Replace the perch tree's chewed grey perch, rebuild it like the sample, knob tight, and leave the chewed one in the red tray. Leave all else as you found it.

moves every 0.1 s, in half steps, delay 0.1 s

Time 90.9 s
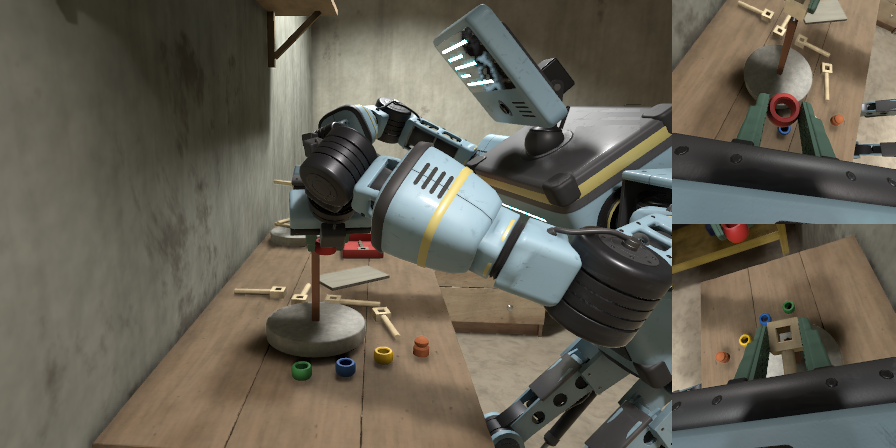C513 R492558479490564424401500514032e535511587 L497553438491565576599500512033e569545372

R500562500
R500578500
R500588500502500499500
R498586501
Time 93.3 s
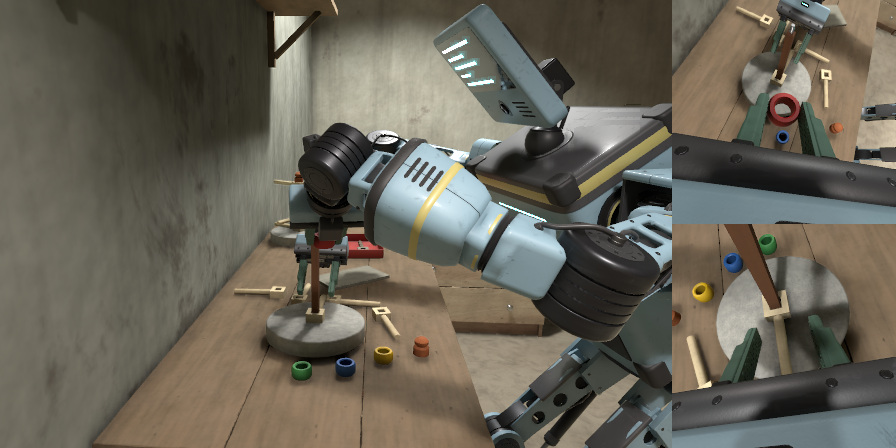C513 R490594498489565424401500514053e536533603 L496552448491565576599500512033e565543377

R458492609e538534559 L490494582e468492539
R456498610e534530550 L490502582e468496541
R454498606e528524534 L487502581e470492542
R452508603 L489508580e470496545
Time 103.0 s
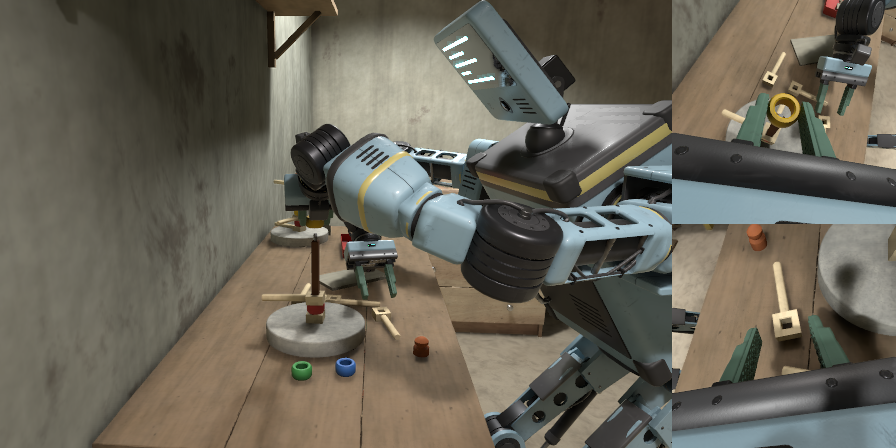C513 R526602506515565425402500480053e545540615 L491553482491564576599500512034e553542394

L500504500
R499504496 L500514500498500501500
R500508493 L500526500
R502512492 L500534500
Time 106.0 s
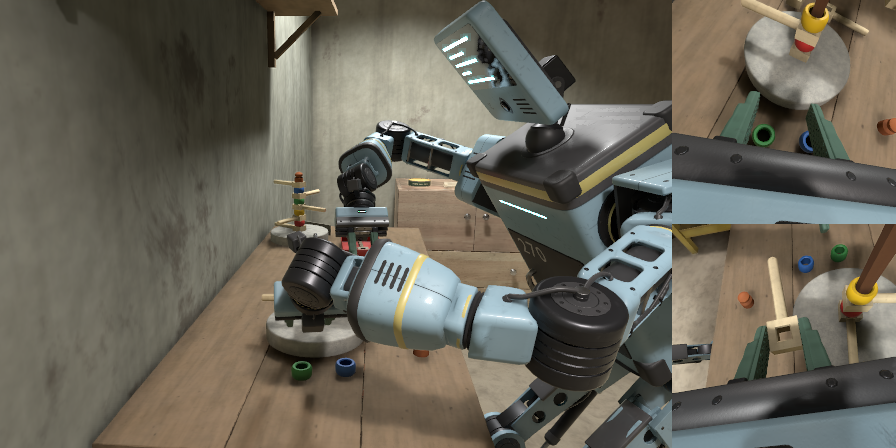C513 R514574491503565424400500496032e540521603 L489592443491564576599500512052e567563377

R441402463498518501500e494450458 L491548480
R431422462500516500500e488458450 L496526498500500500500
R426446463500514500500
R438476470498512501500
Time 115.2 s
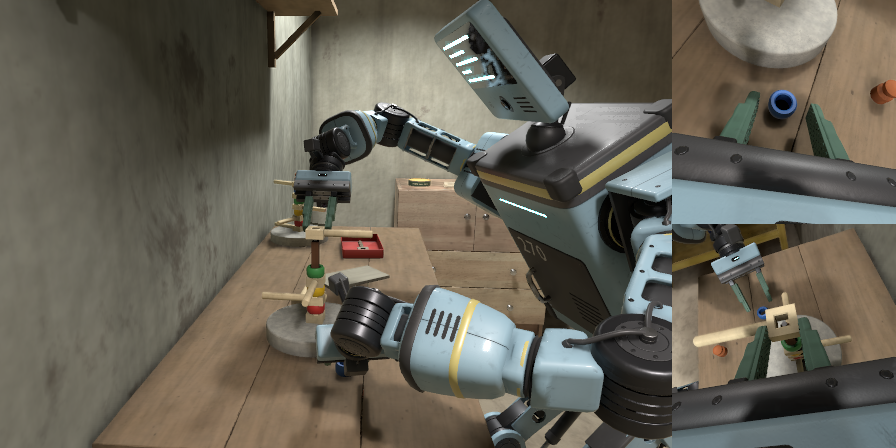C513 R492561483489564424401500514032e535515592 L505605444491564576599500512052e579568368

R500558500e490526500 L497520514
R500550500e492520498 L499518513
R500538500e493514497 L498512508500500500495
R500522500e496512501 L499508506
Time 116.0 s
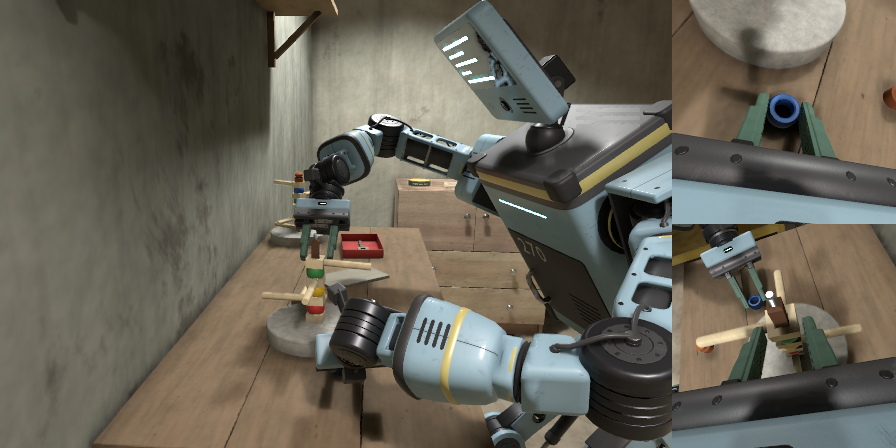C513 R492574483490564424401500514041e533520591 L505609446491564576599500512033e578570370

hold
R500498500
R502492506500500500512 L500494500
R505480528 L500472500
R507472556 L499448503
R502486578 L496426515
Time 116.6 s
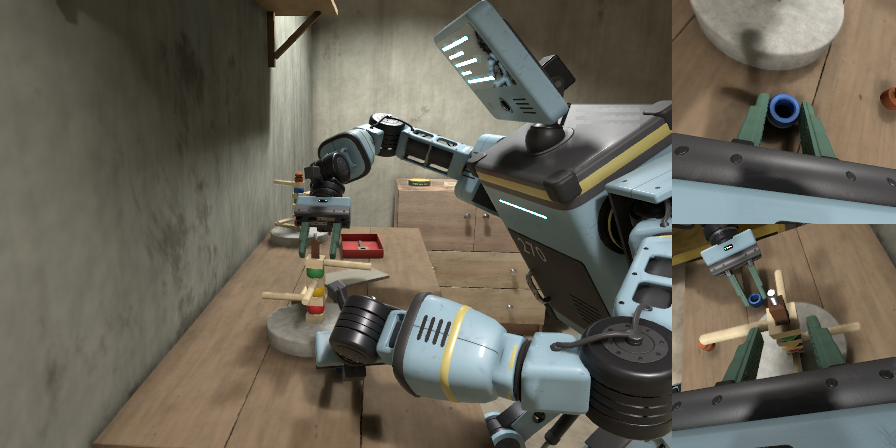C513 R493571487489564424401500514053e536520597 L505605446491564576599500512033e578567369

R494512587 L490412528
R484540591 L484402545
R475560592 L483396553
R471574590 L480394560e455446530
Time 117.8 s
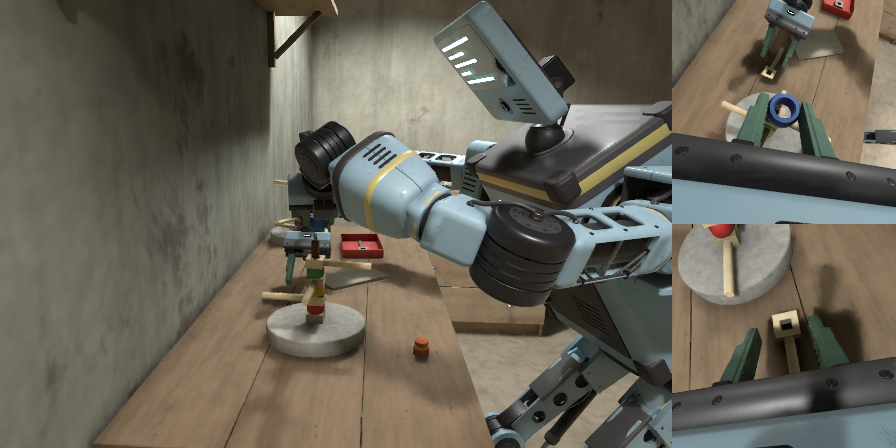C513 R482602525489564424401500514053e545542614 L492553480491564576599499512033e553542394

L496502508
hold
hold
R498506494 L502514499
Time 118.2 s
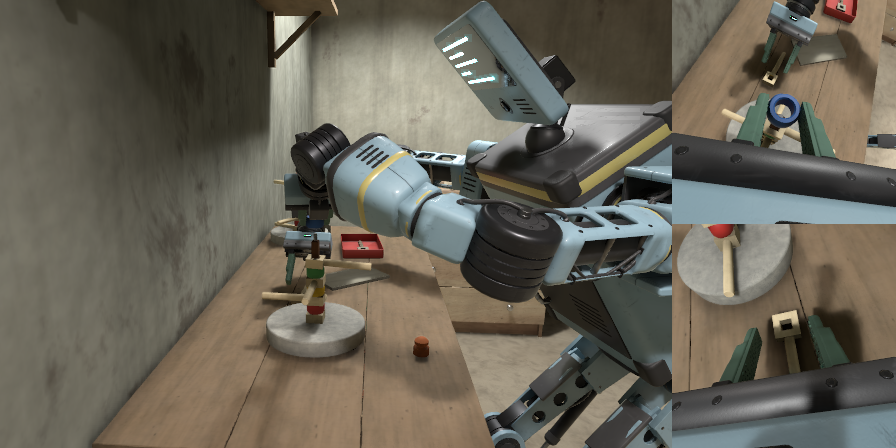C513 R482602525489564424401500515053e545542614 L491553482491564576599500512033e553542395

R498512489 L502528499
R497520485 L499534498
R497522485497500499500 L499534498
R497522485 L500538500
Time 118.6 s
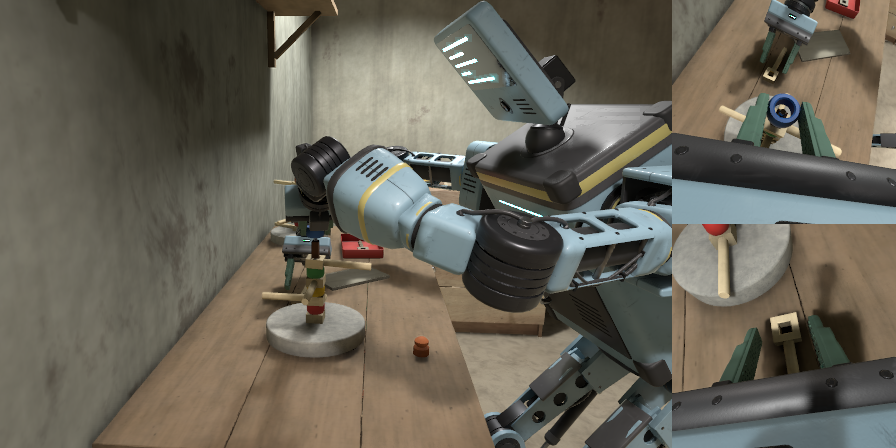C513 R481605522489564424401500514053e543544612 L491560482491564576599500512033e553546394

R497520485498500501500 L500542500
R497516488498500501500 L500538500
R499512491498500501492 L500528500
R499506496 L500516500
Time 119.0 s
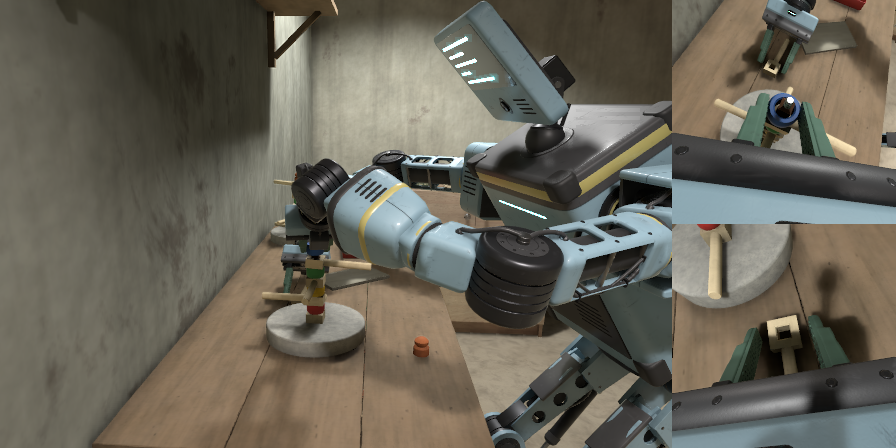C513 R481609520489563423401500514053e541546611 L491567482491564576599499512033e554550393

R499502498500500500472 L500508500498500501510
hold
hold
hold
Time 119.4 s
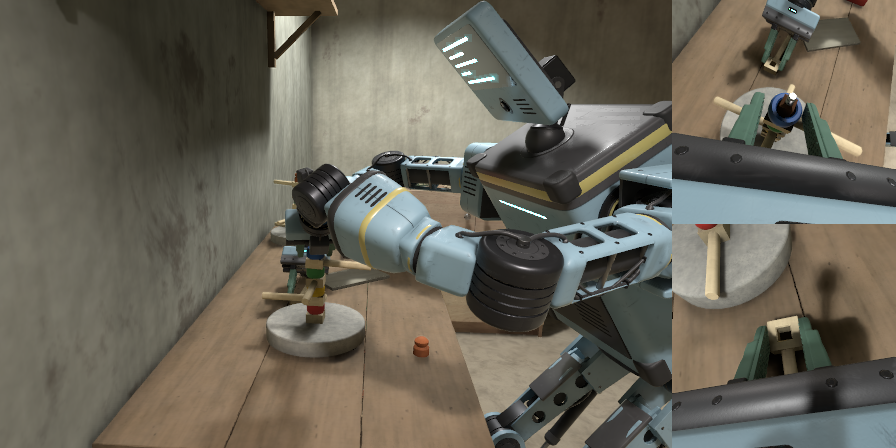C513 R481609519489563423401500514032e541546610 L491568482491565576599500512043e554551393

hold
R502498499 L500496500
R502494499 L501492494500500500510
R500472500503500501500 L504482471e511488480
R501450497504500499500e502472503 L509474446500496500500e522482461
R504432485 L522482437489476498500
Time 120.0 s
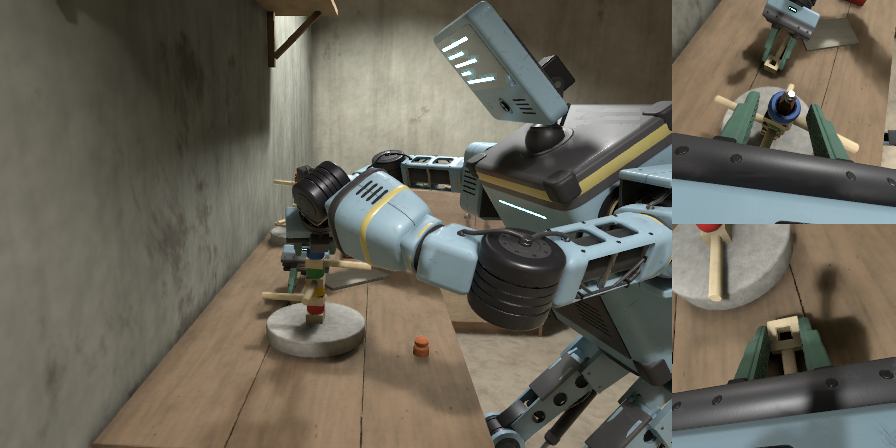C513 R481605519488563423401500514032e541543611 L491566478490565576599500512053e556548388

R507426471502498499500 L539502444476452492500
R509420460 L554520456469442490500e547430444
R512422453 L563536464469438487500
R512422451 L565544471470436481500
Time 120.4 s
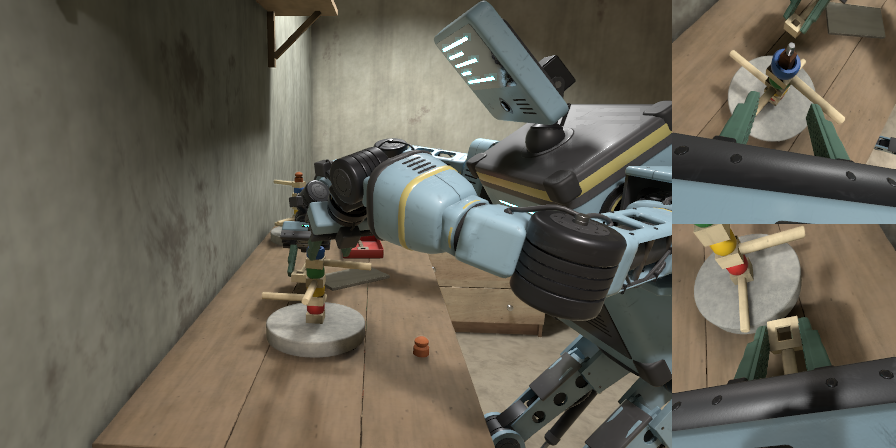C513 R483589512489564424401500514032e540533608 L501567467471578556589500546053e566536377

R513422448 L567548478473436478500
R512418446 L571552483475434474500
R515416444 L576556487477430470500
R516414441e494452466 L579558492480428467500
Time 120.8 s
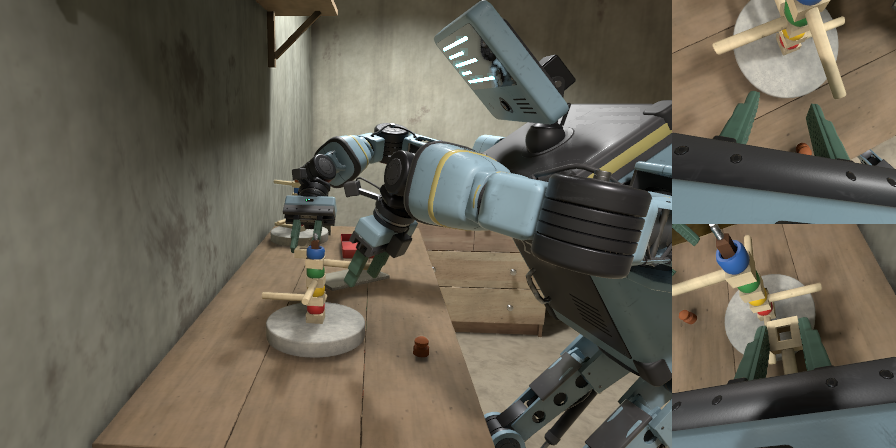C513 R485571501490564424401500514032e539522602 L516578462466591524557500582053e564528380

R516414438e493452461 L580560496485428464500e472490544
R518428437e494454458 L579560499490428463500e473502538
R521454435e491462455 L575560504495430465500e476516529
R518482442e488478457 L559556506499442470500
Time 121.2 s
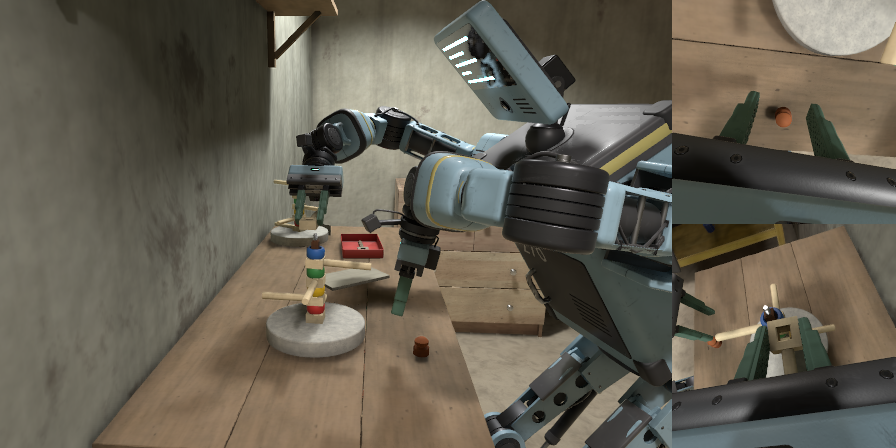C513 R489556489490564424401500514032e537514595 L531590462482598502513500599053e560528386

R511500456 L537542504501460477500
R506504474 L517526503501476487500
L504510502501490494500
hold
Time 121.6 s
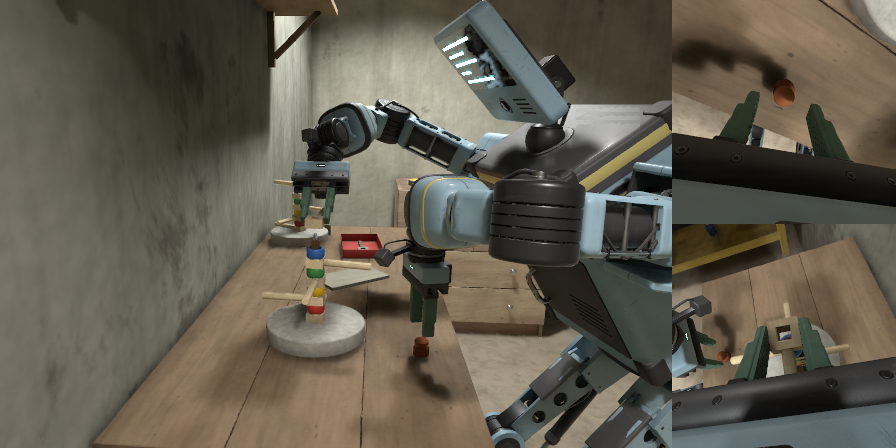C513 R492554479490564424401500514032e536511588 L540599462500600500480500598053e557533389

hold
hold
R500514500 L500512500
R500526500 L502526499
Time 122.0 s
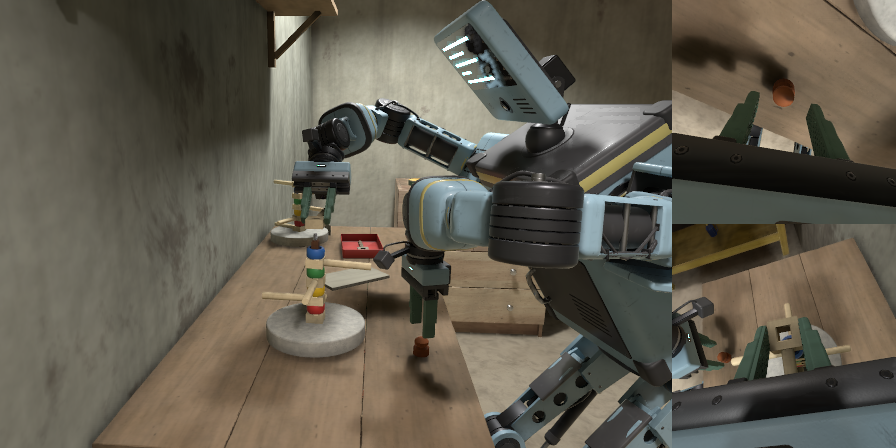C513 R492554479490564424401500514032e535511588 L540600463500600500480500598053e557533389

R500532500 L502536499
R498532501 L500538500
R500530500 L500534500
R500526500 L500526500500500500487
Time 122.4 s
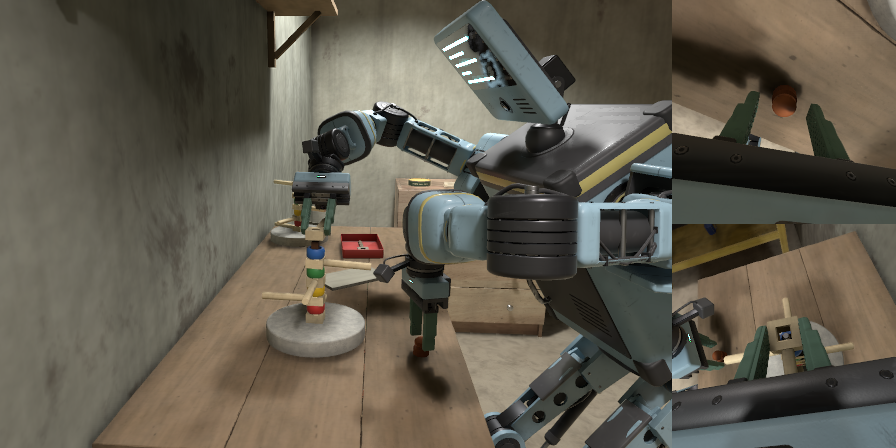C513 R492561479490564424401500514032e534514588 L540607462500600500480500598053e556538389

R500516500 L500514500
R500508500502500499510 L500504500501500502474
R500502500503500501508
L500500500500500500500
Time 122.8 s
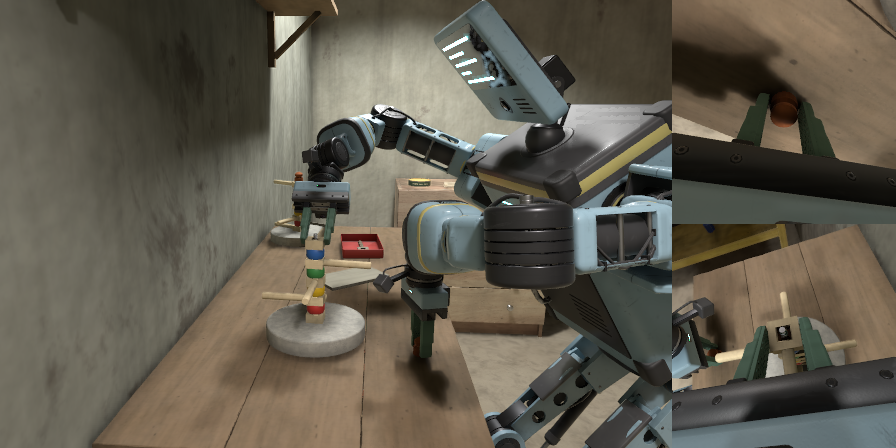C513 R492564479490565424401500514042e534514588 L540610462500600500480500598028e556539389

R500500500500500500500
R500500500
R500498500 L500498500
R501494504500500500513 L500492500
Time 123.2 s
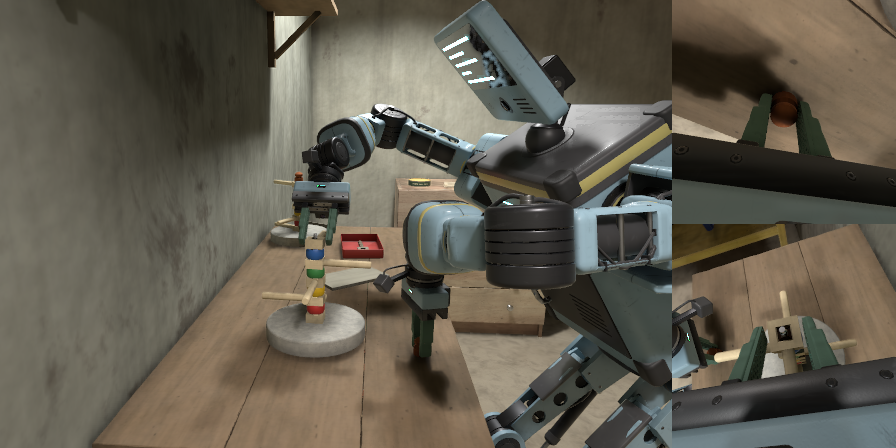C513 R492564479490565425401500514040e534514588 L540610462500600500480500598028e556539389

R505482528 L500472500
R508474555 L498450501500496500500e504464499
R510488568496500501500 L489428505500474500500
R512518567496500501500 L478412510500448500500
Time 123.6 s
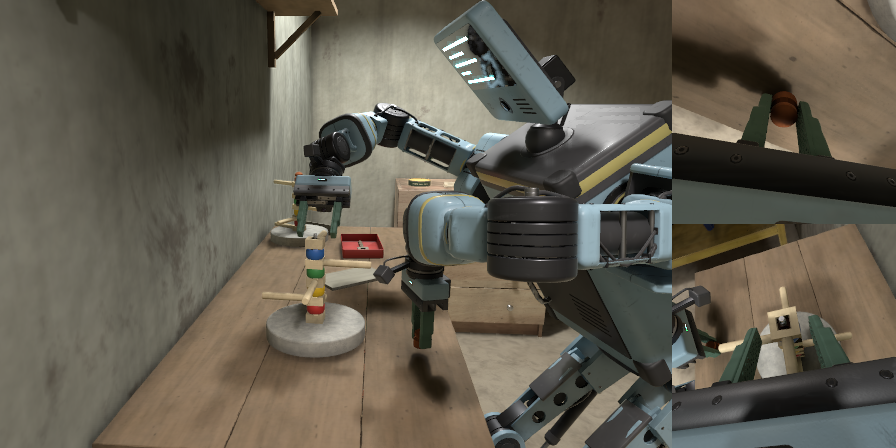C513 R493560487489564424401500514053e538515597 L540602463500600500476500597028e557533389

R509556564496500501500 L463404513499430498500
R511582558493500500500 L454398517497424499500
R506598544493500500500 L446398520498422501500
R503602529494500502500 L441402523500422500500e498442543
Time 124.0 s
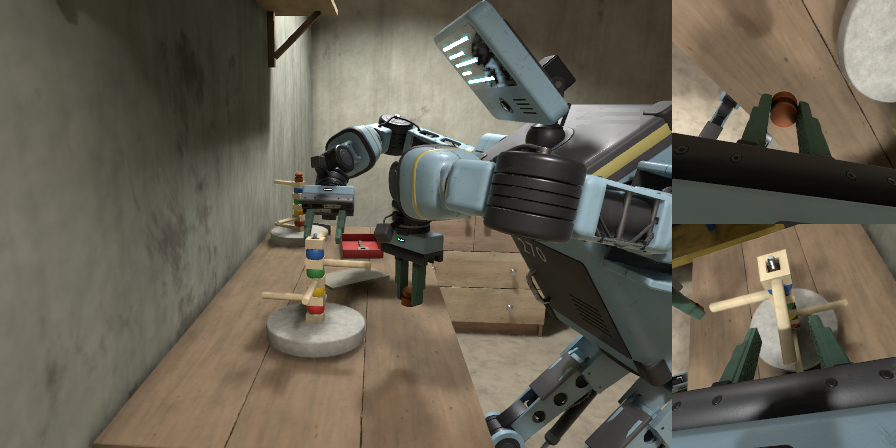C513 R495574500489561421401500514053e542526608 L532581466500600500431500572028e557521394

R500602514494500502500 L432410524500422500500e496444551
R498596504493500500500 L424416527498422501500
R497570492 L413430532498422501500
R498542487497502499500 L405444535499422503500
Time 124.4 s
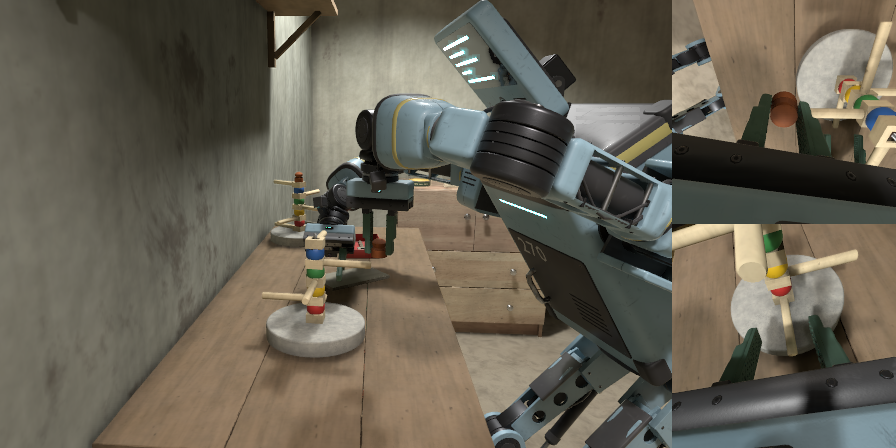C513 R495595503489557419401500514053e540538609 L516561471500600500402500521028e555511408

R498516489 L409462533499428503500
L413478532501436502500
R500500500 L427492528501448502500
L447504519498462501500
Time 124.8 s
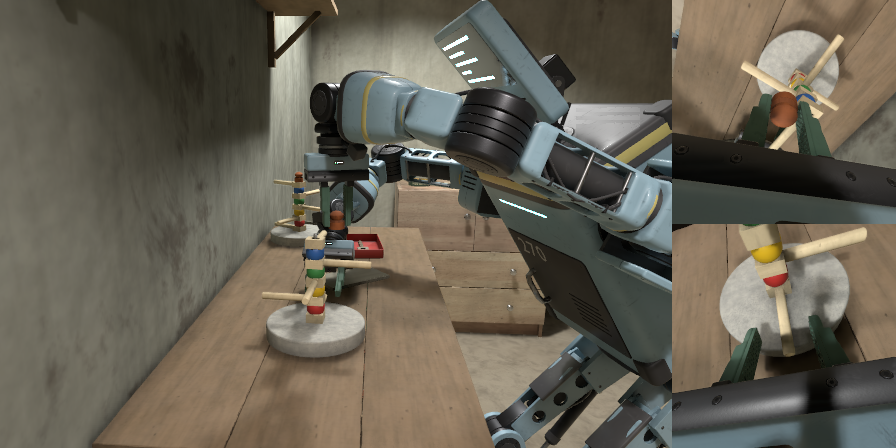C513 R495598501488556418401500515053e539540608 L497553479501600501405501470028e551510428

L469508511498478501500
L488506503
hold
hold
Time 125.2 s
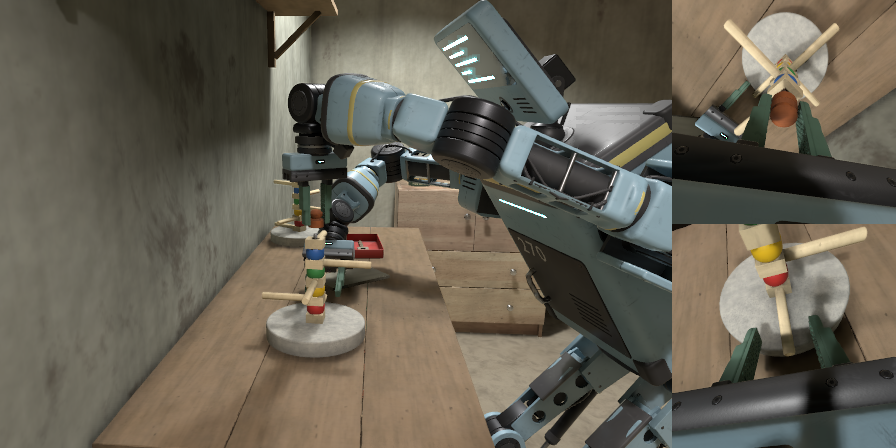C513 R495598501488556418401500515053e539540608 L492554481500600500410500457028e550512433

R499502498 L500502500
R498512489 L498508501
R496524481 L498516501
R497526485 L497522499
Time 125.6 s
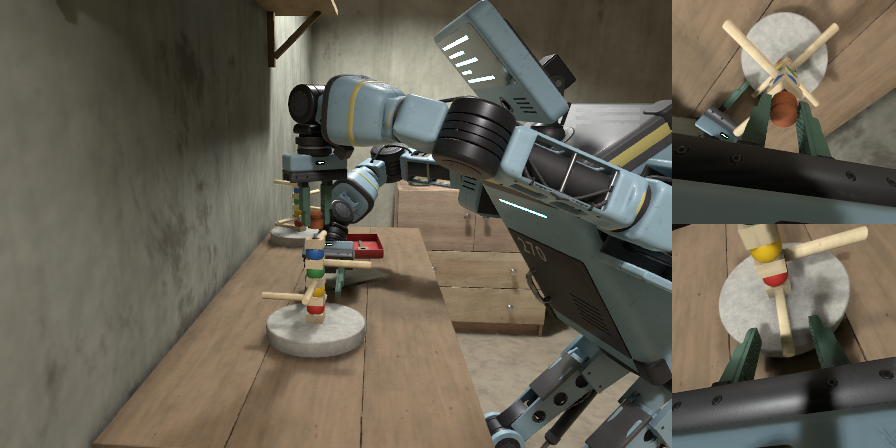C513 R495600500488556418401500515053e538541606 L491555481500600500410500457028e550513433

R498520494 L499522498
R500518500 L500518500
R501522502 L500514500500508500500
R502524503503498501500 L498506501500548500500
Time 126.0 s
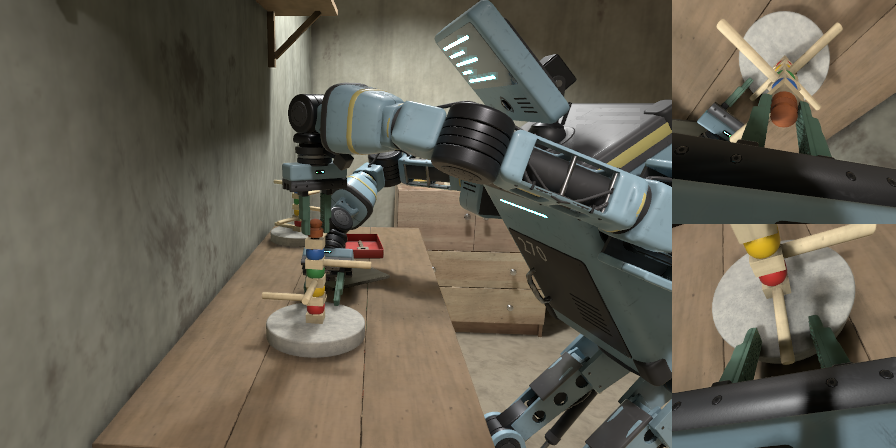C513 R494602498488555417401500515053e537543605 L491560481500600500409500458028e549514431

L498504501500594500500
L498504501500614500500
L498504501500618500500
L500504500502620499500
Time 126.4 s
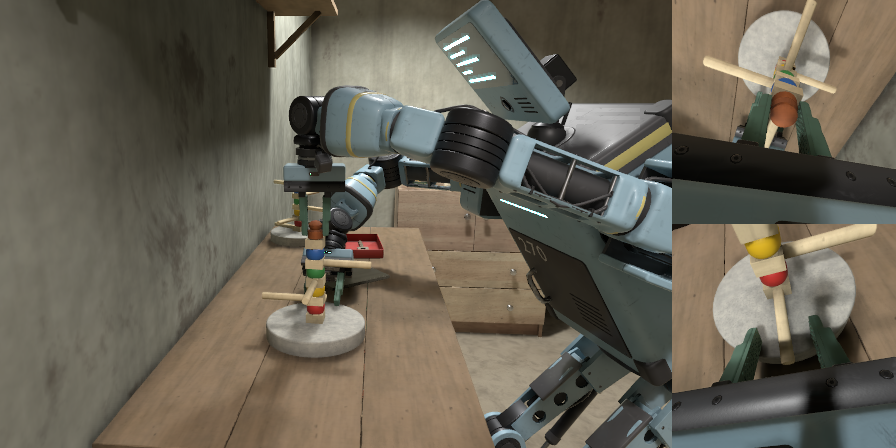C513 R494602498488554417401500514053e537544606 L491560481500600500403500523028e548516431

L500504500502620499500
L498504501502620499500
L498504501501620497500
L498504501501620497500
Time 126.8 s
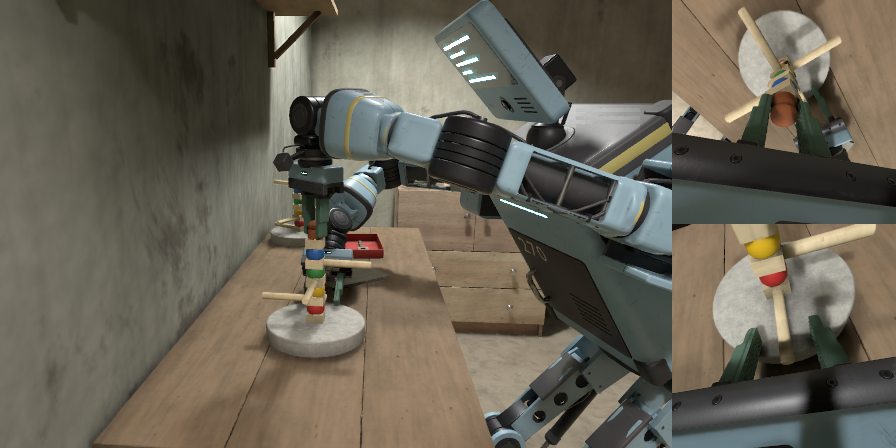C513 R494602498488554417401500514053e537544606 L491560481499600500457500590028e548519430

L498504501502620499500
L500504500502620499500
L500504500499618498500
L498504501501618497500
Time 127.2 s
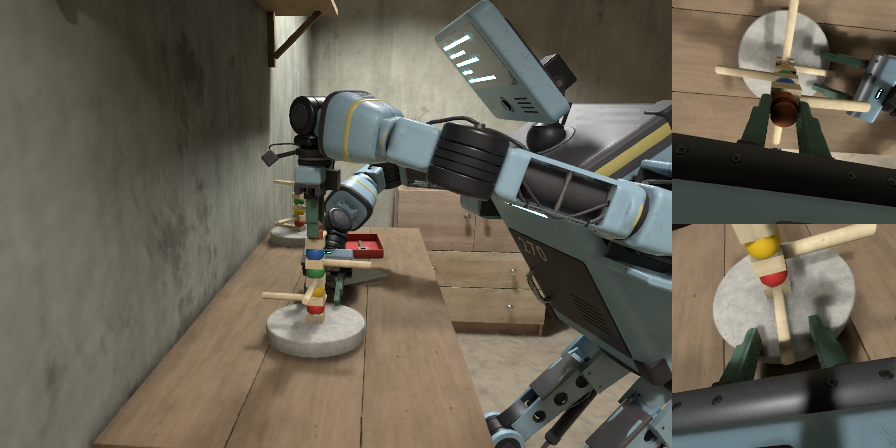C513 R494602498488554417401500514053e537544606 L491560481499600500543500590028e547521430

L498504501501620497500
L498504501502620499500
L498504501501620497500
L500504500501620497500
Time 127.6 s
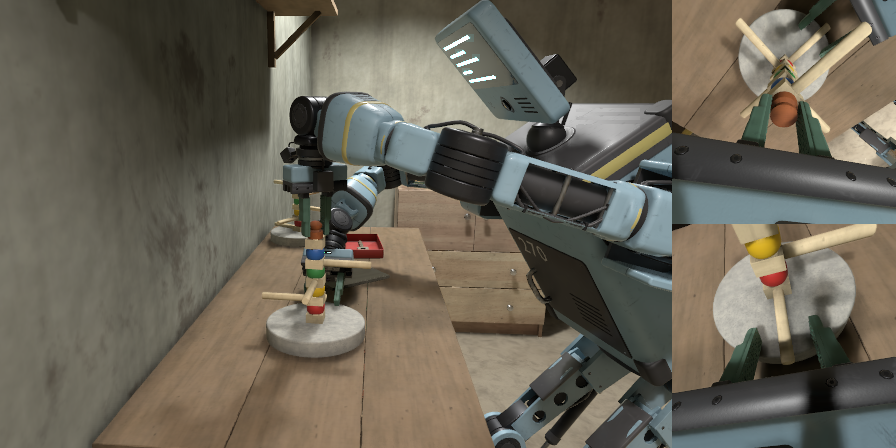C513 R494602498488554417401500514053e537544606 L491560481499600500597501525028e547522430

L498504501501620497500
L498504501501620497500
L498504501501620497500
L500504500501618497500
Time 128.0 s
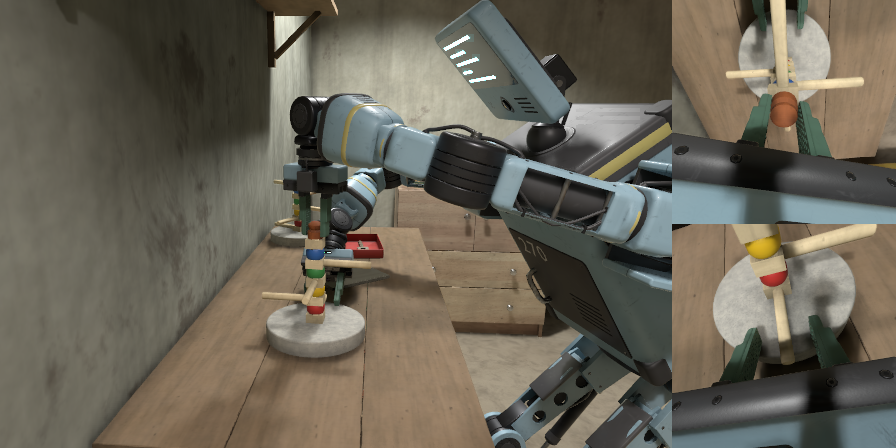C513 R494602498488554417401500514053e537544606 L491560481499600500580501440028e546524430

L500504500499618498500
L498504501499620498500
L498504501498620497500
L498504501499618498500
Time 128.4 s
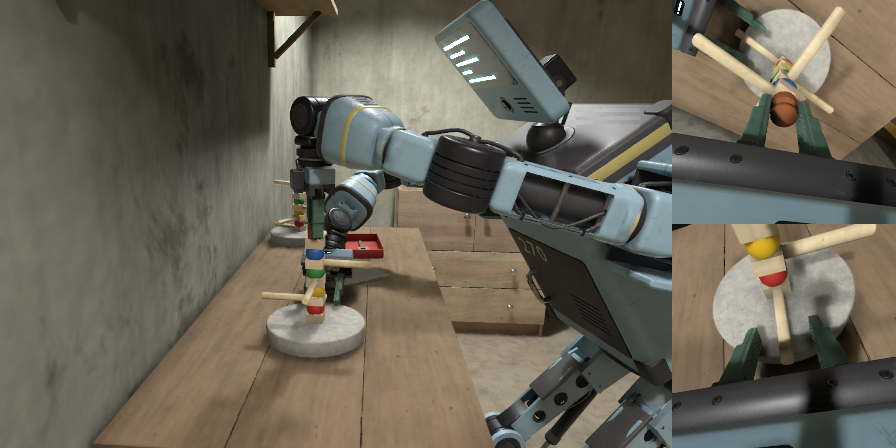C513 R494602498488554417401500514053e537544606 L491560481499600501504501400028e546525430

L498504501499610498500
L498504501499570498500
L498504501499526498500
hold
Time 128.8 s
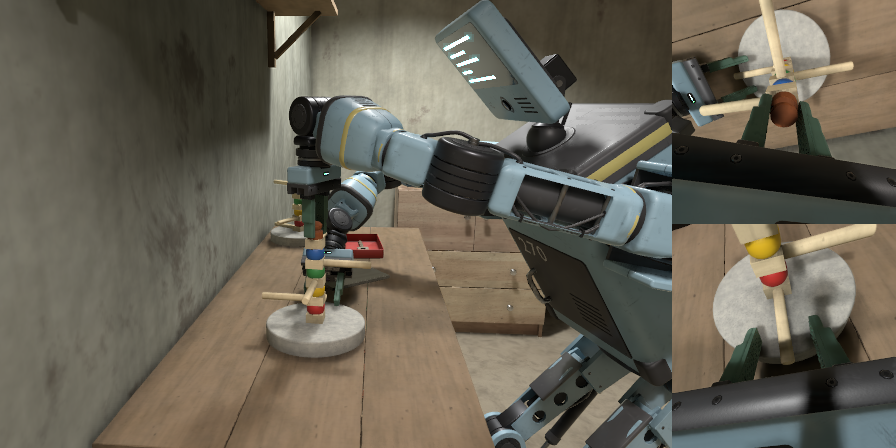C513 R494602498488554417401500514053e537544606 L491560481499600500444500417028e546525430

hold
L498502501500500500511
L498500501500492500500e503490498
L498500501499450498500e507476503
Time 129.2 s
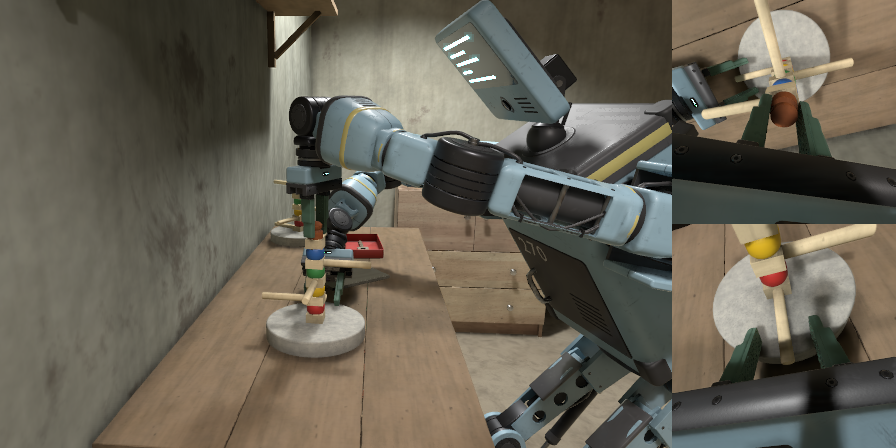C513 R494602498488554417401500514053e537544606 L491560481499600501444500417036e546525430

L497498499497406499500
L497500499498386501500
L498502501500382500500
L497502499500382500500
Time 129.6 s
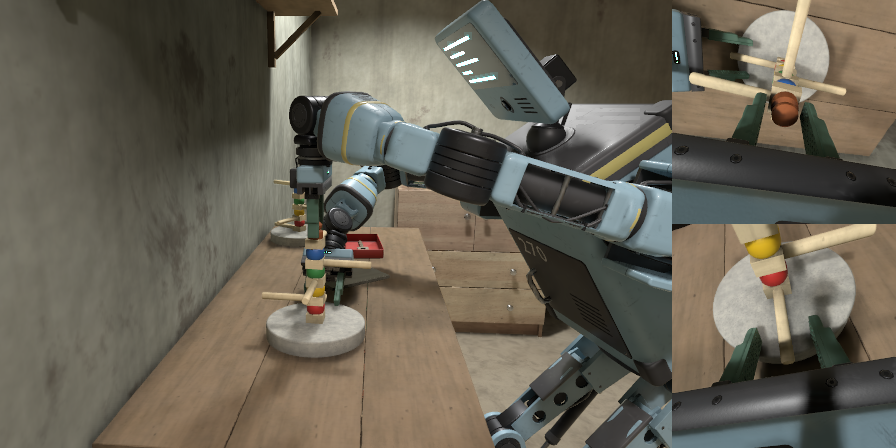C513 R494602498488554417401500514053e537544606 L491560481500600500509500400039e547521431

L497502499500382500500
L498502501500382500500e504486499
L497500499500380500500
L497500499498380501500
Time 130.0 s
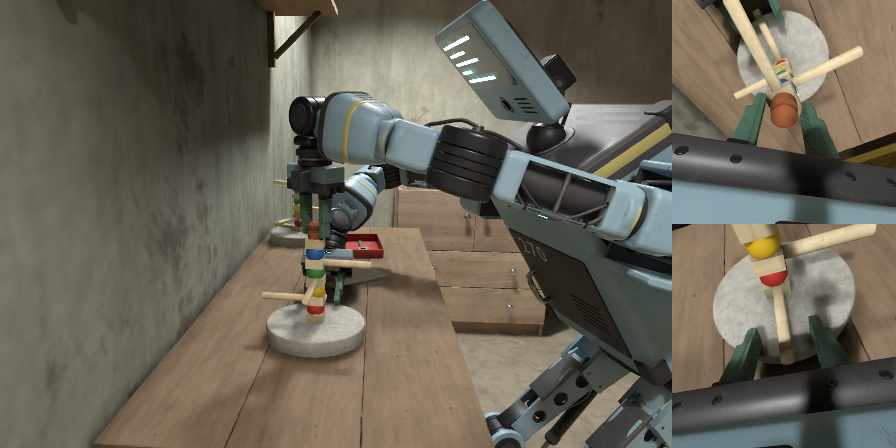C513 R494602498488554417401500514053e537544606 L492560481500600500583500444039e547519431

L497502499500382500500
L498502501500382500500
L497500499498382501500
L497500499498382501500
